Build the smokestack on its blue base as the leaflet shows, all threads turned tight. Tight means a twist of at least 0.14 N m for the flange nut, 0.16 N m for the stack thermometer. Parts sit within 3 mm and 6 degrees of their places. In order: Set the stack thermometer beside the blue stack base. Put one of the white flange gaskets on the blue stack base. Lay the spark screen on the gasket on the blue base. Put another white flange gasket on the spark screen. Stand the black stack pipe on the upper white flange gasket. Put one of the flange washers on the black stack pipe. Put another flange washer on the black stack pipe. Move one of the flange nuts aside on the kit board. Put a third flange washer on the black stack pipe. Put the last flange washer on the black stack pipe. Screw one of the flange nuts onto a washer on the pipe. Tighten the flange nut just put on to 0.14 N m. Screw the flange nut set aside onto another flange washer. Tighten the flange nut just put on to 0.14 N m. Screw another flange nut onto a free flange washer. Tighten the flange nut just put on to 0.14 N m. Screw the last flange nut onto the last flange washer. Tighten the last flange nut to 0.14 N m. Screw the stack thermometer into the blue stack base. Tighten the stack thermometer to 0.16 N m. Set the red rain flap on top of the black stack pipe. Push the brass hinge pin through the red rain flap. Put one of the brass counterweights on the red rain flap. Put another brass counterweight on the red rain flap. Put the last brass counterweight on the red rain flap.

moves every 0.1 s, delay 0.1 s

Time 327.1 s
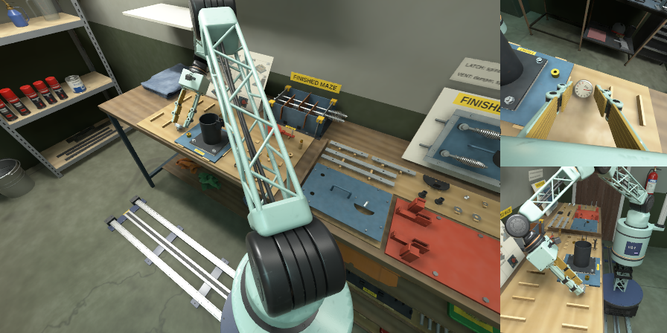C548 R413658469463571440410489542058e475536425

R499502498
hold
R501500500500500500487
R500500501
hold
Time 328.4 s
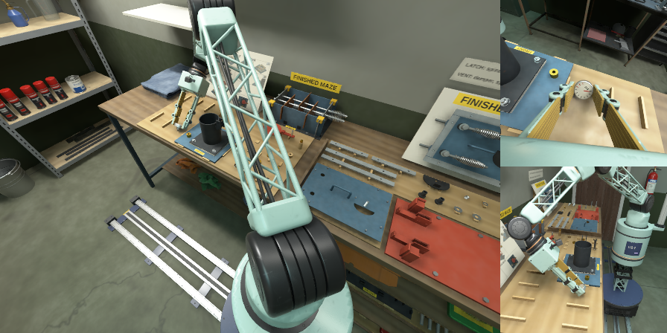C548 R412659468463571440410489543048e475536424

R502483497
R503478495501500499500
R506480492508496497500
R508486489515491494500
R510491484520488492500
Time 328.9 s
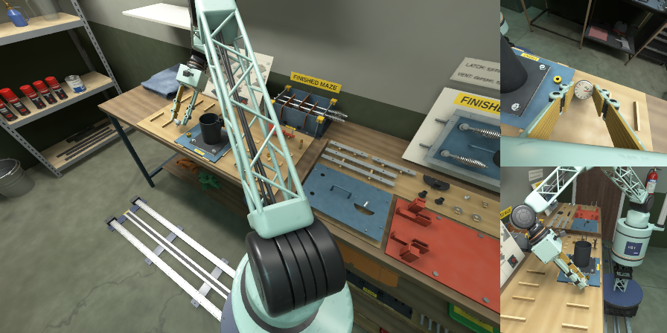C548 R414650465467577446408487537048e475522417

R512494483522487491500
R513494481523486490500
R513494481523487490500
R513494480522487490500
R513494481522487490500
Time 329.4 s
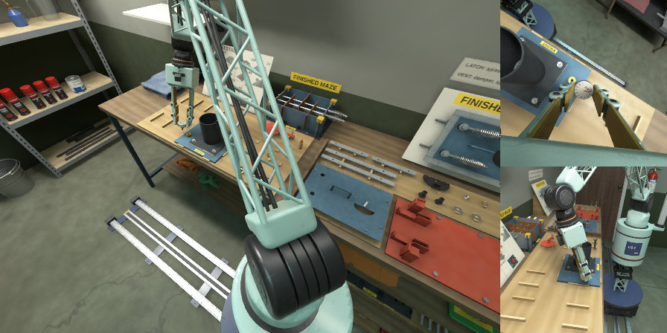C548 R421648455488596475401490512048e470493393

R510495484520488490500
R508496487518489492500
R505501491512493494500
R503505494
R502507497501499499500
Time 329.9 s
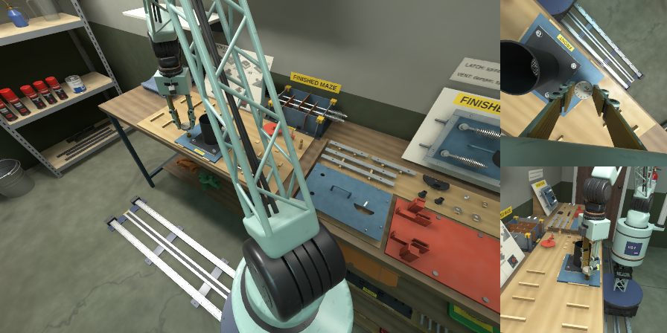C548 R425647449500600500400500496048e467480377

hold
R501501499
hold
hold
hold
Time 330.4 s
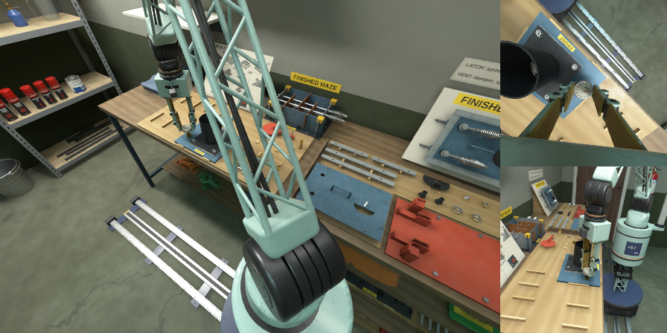C548 R426649449500600500400500495048e467480377

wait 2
R500501499
R500503499
R500504499
R500505500
R500506500
R500506500
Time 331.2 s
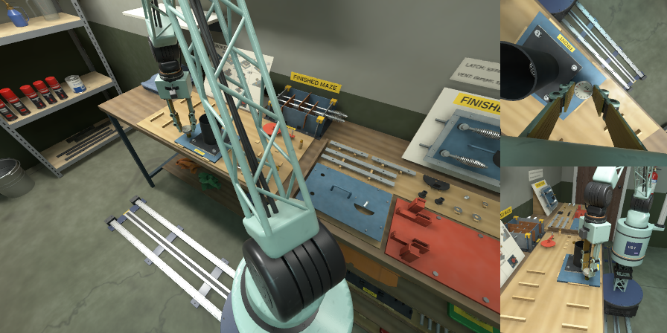C548 R426650449500600500400500495048e466481378

hold
R500500500
hold
hold
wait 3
R500500500500516500500
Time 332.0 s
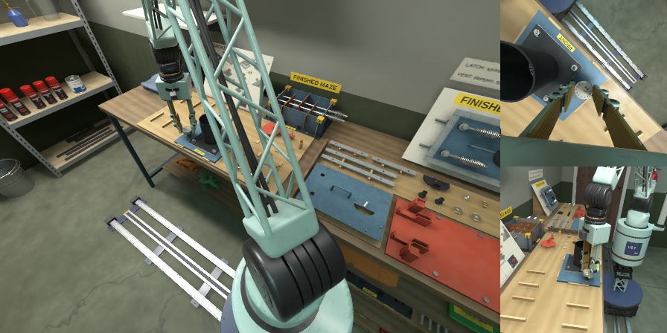C548 R426651449500600500400500495048e466481378

R500500500500533500500
R500500500500542500500
R500500500500542500500
R500500500500541500500
R500500500500541500500
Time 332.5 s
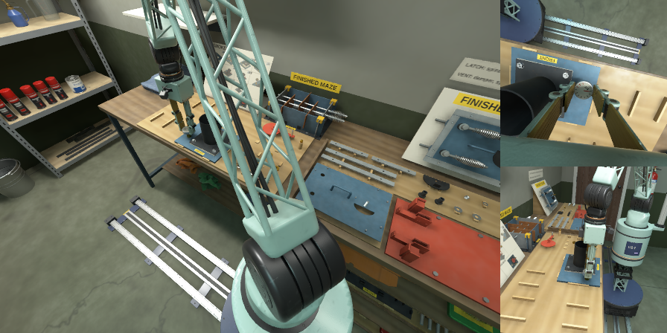C548 R426651449500600500420500560048e466481378

R500500500500541500500
R500500500500541500500
R500500500500541500500
R500500500500542500500
R500500500500542500500
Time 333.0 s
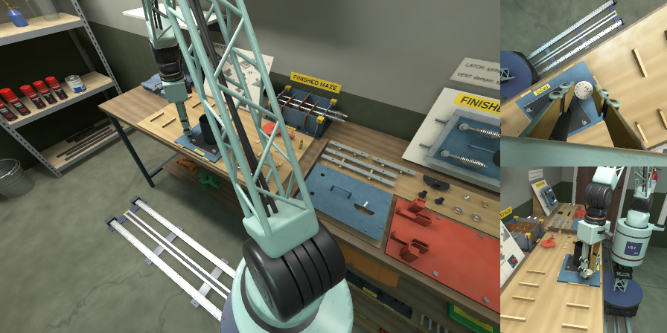C548 R426651449500600500483500599048e466481378

R500500500500541499500
R500500500500541499500
R500500500500541500500
R500500499500542501500
R500500499500542500500
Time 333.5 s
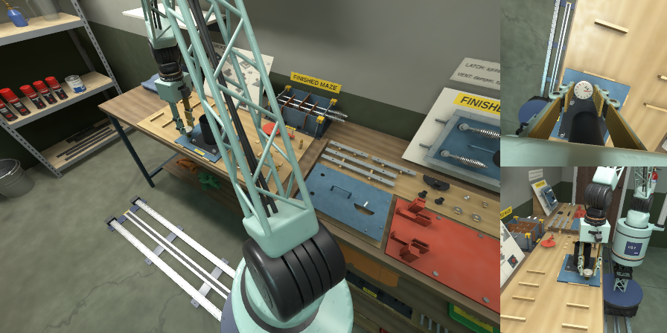C548 R426651449500600500555500583048e466481378

R500500499500542499500
R500500499500541500500
R500500499500541500500
R500500499500542500500
R500500499499542499500
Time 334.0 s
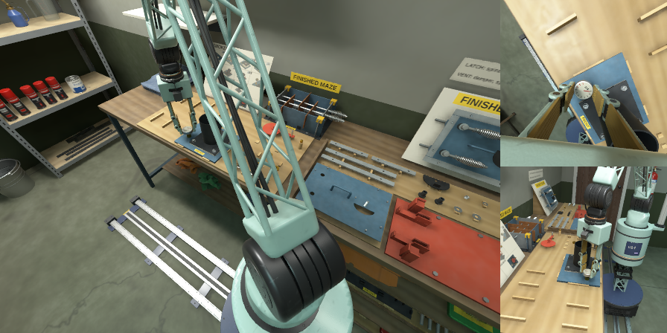C548 R426651449500600500598500522048e466481378

R500500499500541500500
R500500499500541500500
R500500499499541500500
R500500499499542500500
R500500499499542500500
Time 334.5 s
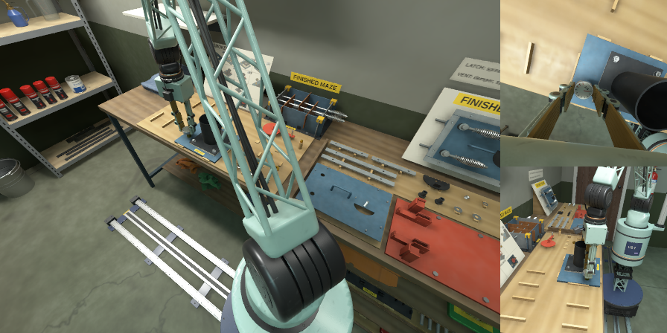C548 R426651449500600500586500448048e466481378

R499500499500542499500
R499500499500541500500
R499500499500541500500
R500500500499541501500
R500500500500542501500
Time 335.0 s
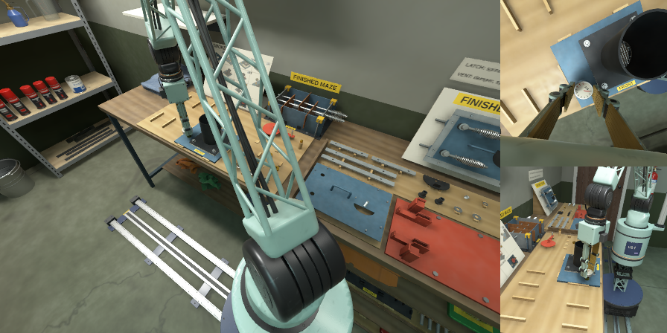C548 R426651449501600500534500406048e466481378

R500500500500542500500
R499500499500542499500
R499500500500541500500
R499500500500541501500
R500500500500541501500
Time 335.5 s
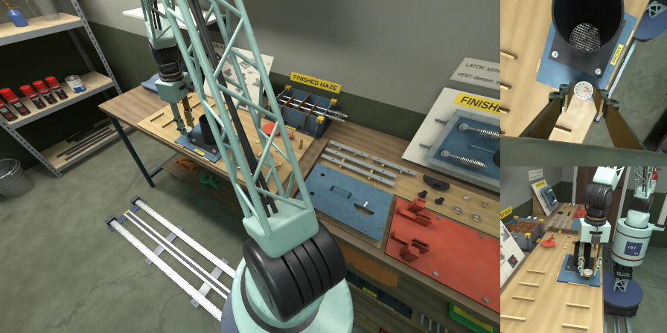C548 R426651449500600500453500412048e466481379

R499500500500531500500
R499500500500515500500
hold
hold
R500500500500500500510
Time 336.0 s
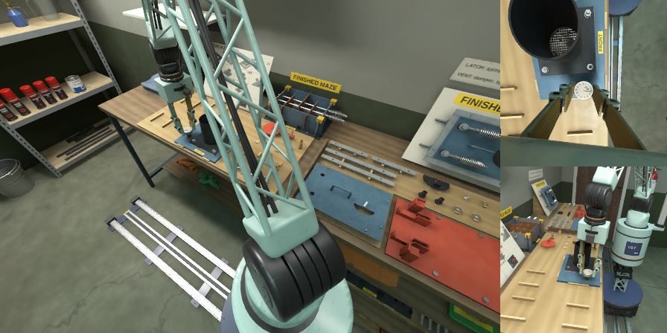C548 R426651449500600500430500429048e466481379

R500500500500500500509
hold
hold
hold
R499500500
R499500500500496500500
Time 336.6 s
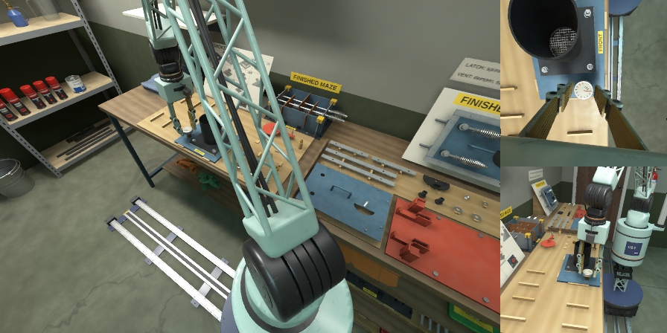C548 R426651449500600500430500429057e466481379

R499500500500482500500
R500500500500467500500
R500500500500460500500
R500500500500458500500
R500500500500458500500
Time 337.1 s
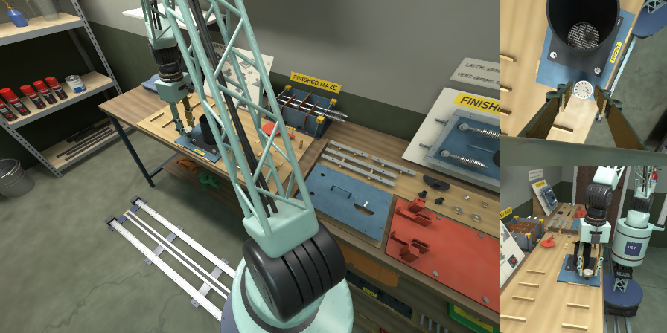C548 R426651449501600500477500403057e466481378

R500500500500459500500
R501500500500459500500
R501500500500459500500
R500500500499459500500
R500500500499459500500
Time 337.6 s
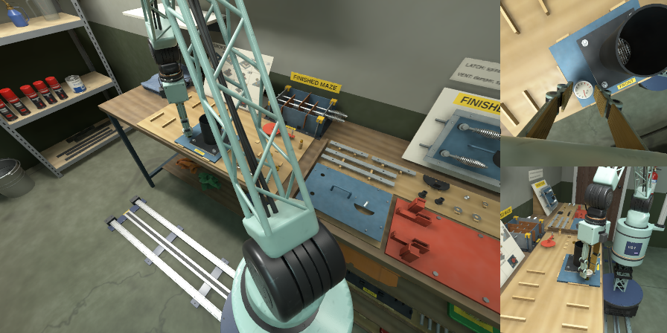C548 R426651449500600500550500414057e466481378

R500500501500459500500
R500500500500459500500
R499500500500459500500
R500500500500459500500
R500500500500459500500
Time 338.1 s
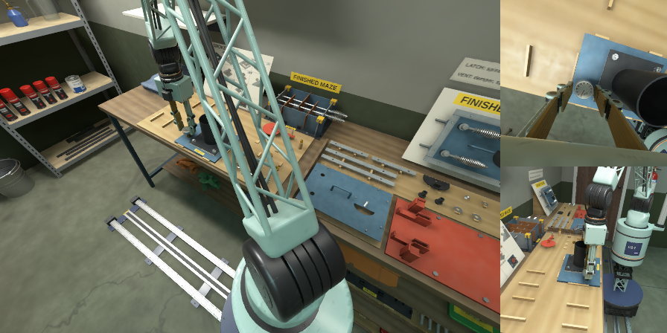C548 R426651449500600500596500472057e466481378

R500500500500459500500
R500500500499459500500
R500500500499459500500
R500500500500459500500
R500500500500459500500
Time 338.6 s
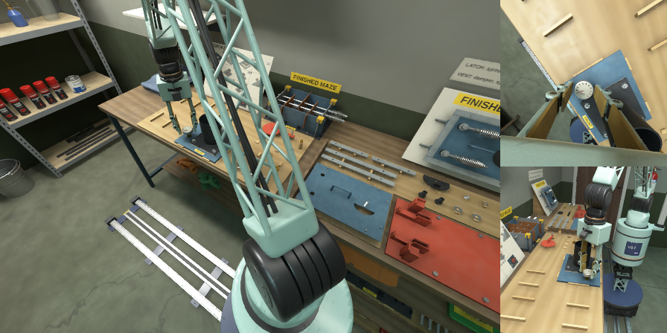C548 R426652449500600500589500545057e466481379

R500500500500459500500
R500500500500458500500
R500500500500458500500
R500500500500459500500
R500501500500459500500
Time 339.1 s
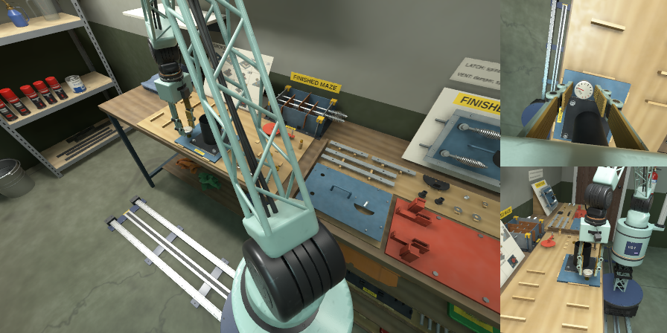C548 R426651449500600500534500594057e466481378

R500500500500459500500
R500499500500459500500
R500500500500459500500
R500500500500459500500
R500500500500459500500
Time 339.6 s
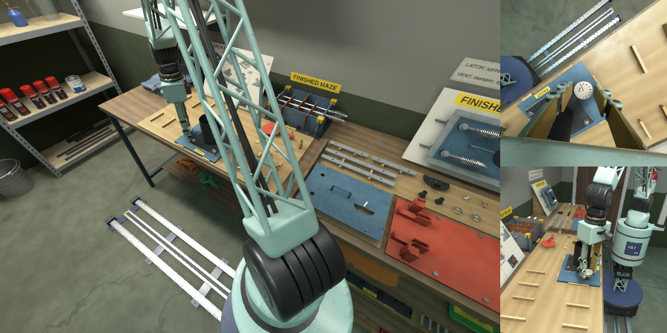C548 R426651449500600500460500592057e466481378

R500500500499459500500
R500500500499459500500
R500500500500459500500
R500500500500459500500
R500500500500459500500
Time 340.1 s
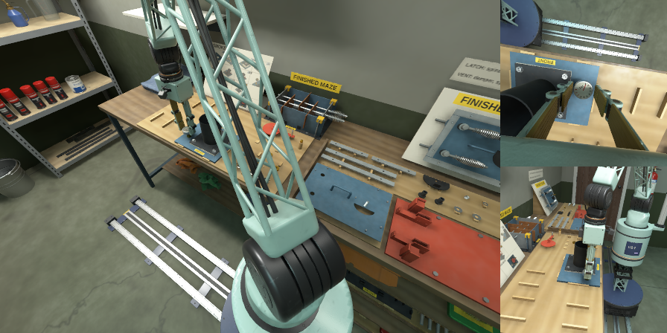C548 R426651449501600500408501539057e466481379

R500500500500459500500
R500500500500459501500
R500500500500465500500
R501500500500480500500
hold
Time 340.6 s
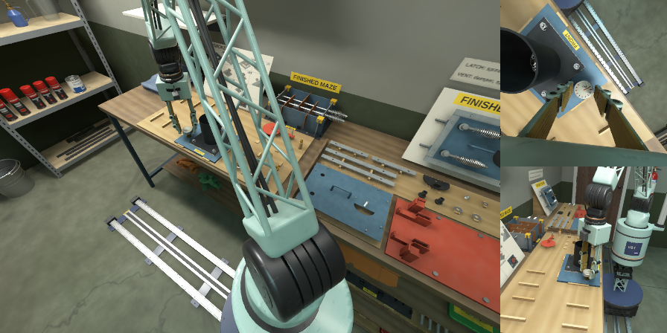C548 R426651449500600500403500478057e466481378

hold
R500501500500501500488
hold
hold
hold
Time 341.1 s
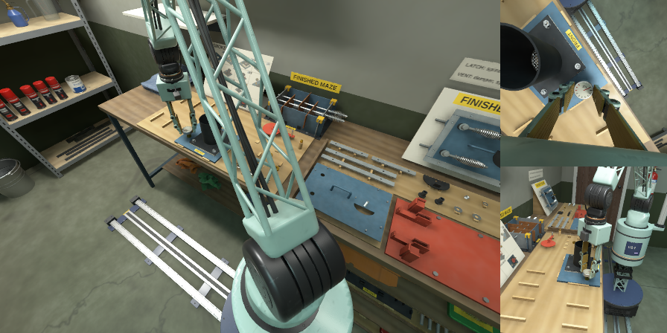C548 R426652449500600500403500478049e466481378

R499500500500506500500
R499500500500522500495
R499500500500535500500
R499500500500541500500
R499500500500542500500
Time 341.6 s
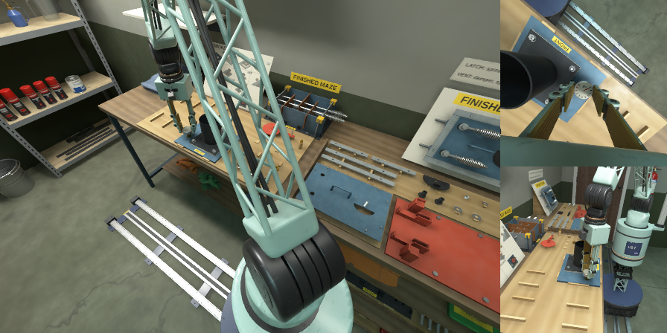C548 R426652449500600500402500520048e466481378

R499500500500542500500
R499500500500542500500
R499500500500542500500
R499500500500542500500
R499500500500542500500
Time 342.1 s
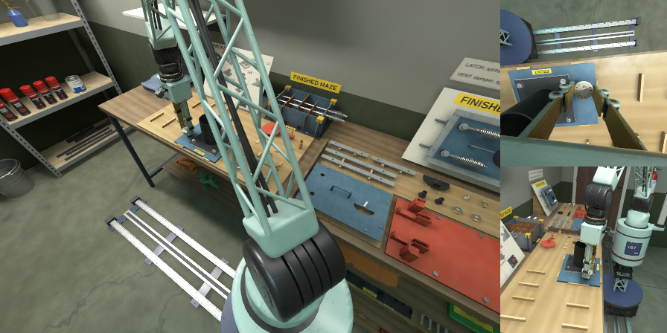C548 R426652449501600500443500582048e466481379

R499500500500542500500
R499500500500541500500
R499500500500541500500
R499500500500542500500
R499500500500542500500
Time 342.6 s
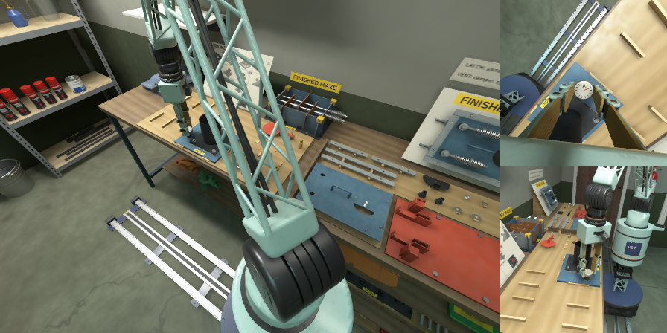C548 R426652449501600500514500599048e466482379

R499500500501542500500
R499500500501542500500
R499500500501542500500
R499500500501542500500
R499500500501541500500
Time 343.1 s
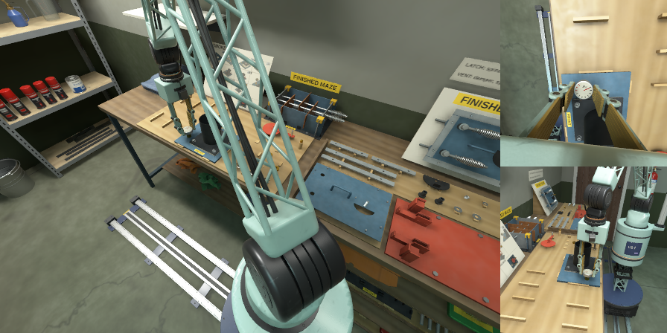C548 R426652449500600500579500562048e466482379

R499500500501542500500
R499500500500542500500
R499500500500542500500
R499500500500542500500
R499500500500542500500
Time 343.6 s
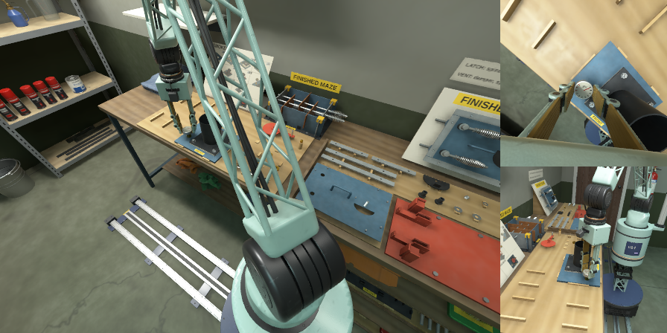C548 R426652449500600500600500499048e466481379

R499500500500542500500
R499500500500542500500
R499500500500542500500
R499500500500541500500
R499500500500541500500
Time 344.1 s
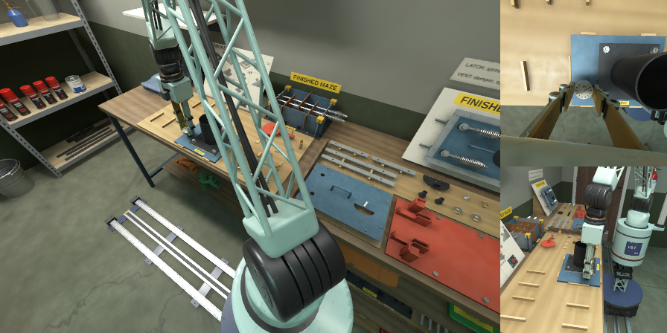C548 R426652449500600500566500425048e466481378

R499500500500542500500
R499500500500542500500
R499500500500542500500
R499500500500542500500
R499500500500542501500
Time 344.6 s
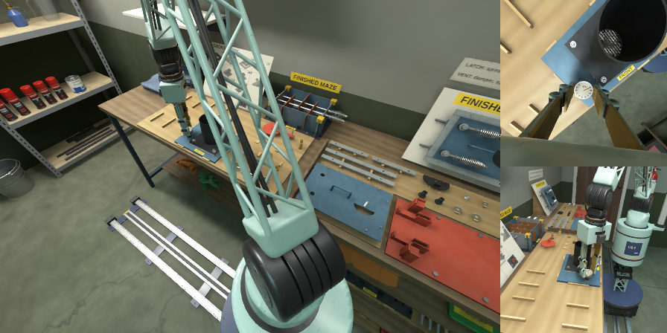C548 R426652449501600500497500400048e466482379

R499500500500542501500
R499500500500542501500
R499500500500542500500
R499500500500533500500
R499500500500516500500
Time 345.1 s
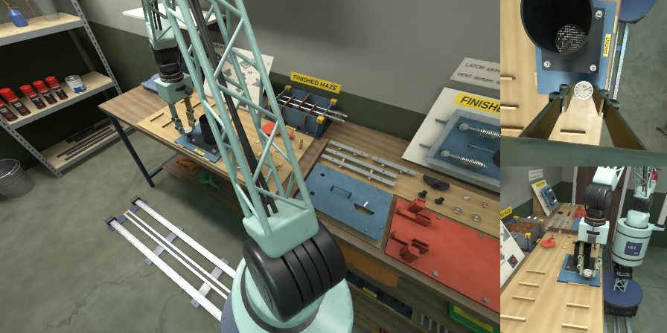C548 R426652449501600500435500424048e466482379

hold
hold
R499500500500501500510
R499500500500501500509
hold
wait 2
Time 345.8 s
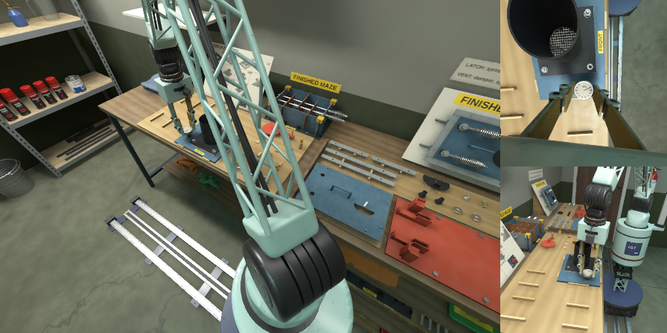C548 R426652449501600500429500429048e466482379

hold
hold
hold
R500500500500497501500
R500500500500483501500
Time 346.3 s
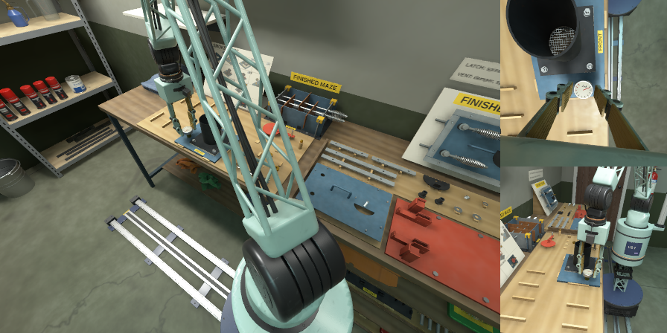C548 R426652449500600500430500428058e466482379

R501499500500468500500
R500500500500460500500
R500500500500458500500
R500500500500459500500
R500500500500459500500
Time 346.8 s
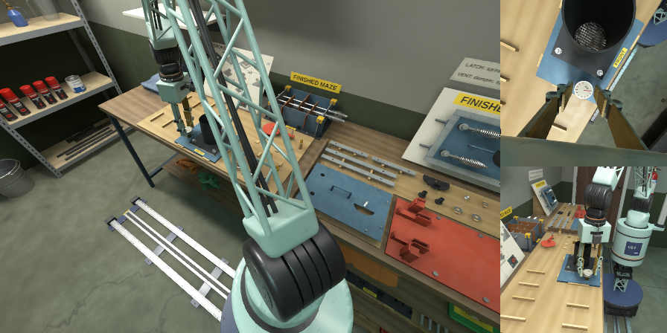C548 R426652449500600500483500401058e466482379

R500500500500459500500
R500500500500459500500
R500500500500459500500
R500500500500459500500
R500500500500459500500
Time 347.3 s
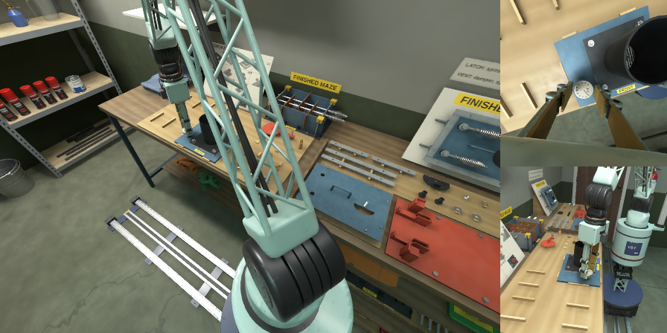C548 R426652449500600500561500421058e466481379

R500500500500459500500
R500500500500459500500
R500500500499458500500
R500500500499459500500
R500500500500459500500
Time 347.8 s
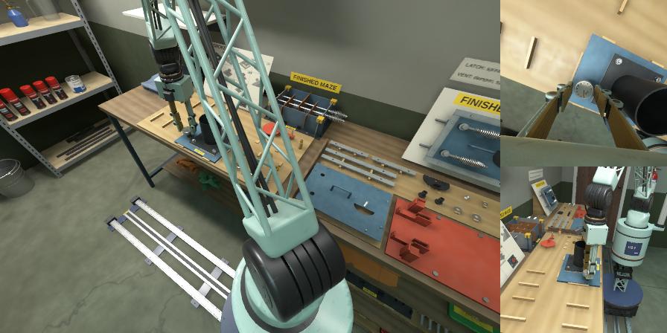C548 R426652449500600500599500485058e466482379

R500500500500459500500
R500500500500459500500
R500501500500459500500
R500500500500459500500
R500499500500459500500
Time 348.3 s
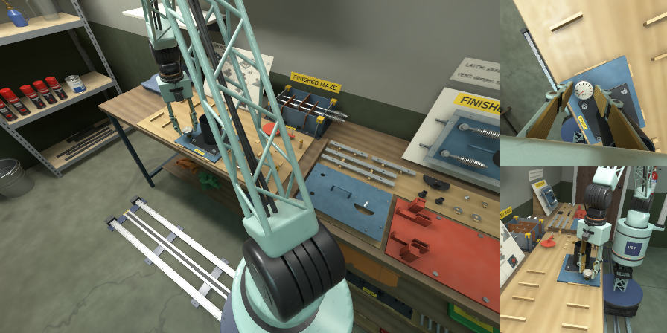C548 R426652449500600500582500557058e466482379

R500500500500459500500
R500500500500459500500
R500500500500459500500
R500500500500459500500
R500500500500459500500
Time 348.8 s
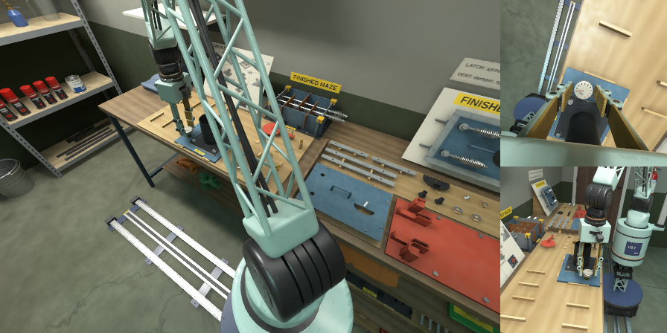C548 R426652449500600500521500598058e466481379

R500500500500459500500
R500500500500459500500
R500500500500459500500
R500500500500459500500
R500500500499459500500
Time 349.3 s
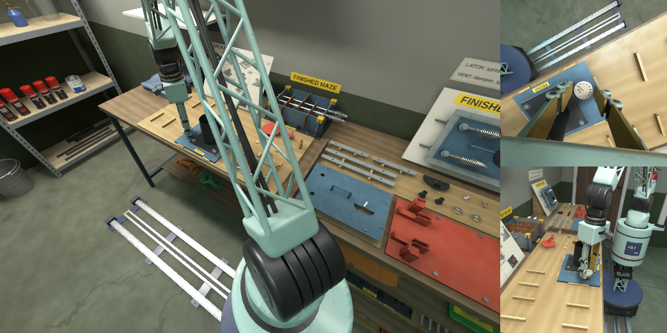C548 R426652449500600500448500585058e466481378

R500500500499459500500
R500500500500459500500
R500500500500458500500
R500500500500459500500
R500500500500459500500
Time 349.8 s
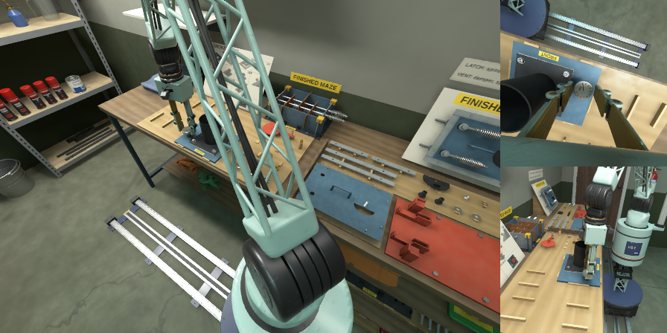C548 R426652449501600500403501526058e466482379

R500500500500459501500
R500500500500464500500
R500500500500479500500
hold
R501500500
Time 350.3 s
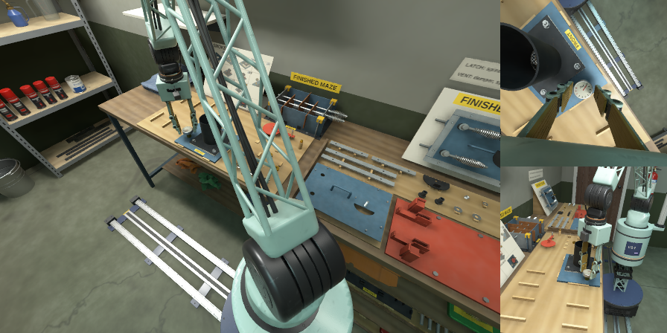C548 R426652449500600500403500477058e466481379

R501501500500500500488
R500500500500500500500
hold
hold
R499500500500505500500
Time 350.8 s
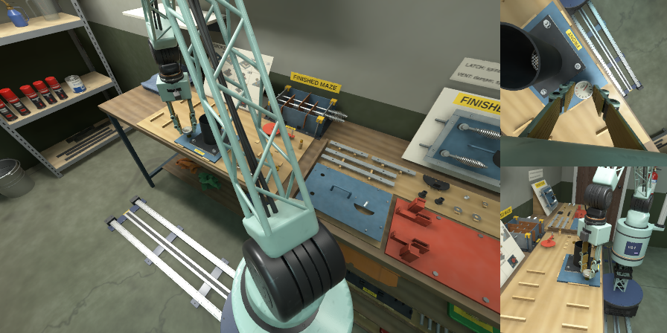C548 R426652449500600500403500477048e466481379

R499500500500520500500
R499500500500535500496
R499500500500541500500
R499500500500542500500
R499500500500542500500
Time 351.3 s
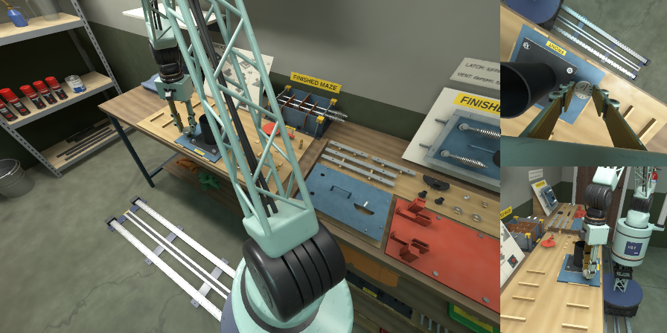C548 R426652449500600500403500526048e466481379

R499500500500542500500
R499500500500542500500
R499500500500542500500
R499500500500542500500
R499500500500542500500
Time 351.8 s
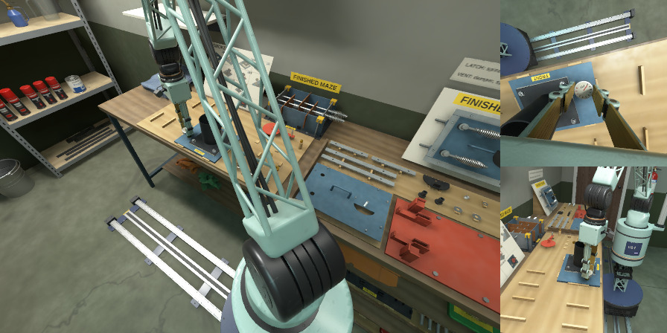C548 R426652449500600500454500589048e466482379

R499500500500542500500
R499500500500542500500
R499500500500542500500
R499500500500542500500
R499500500500542500500
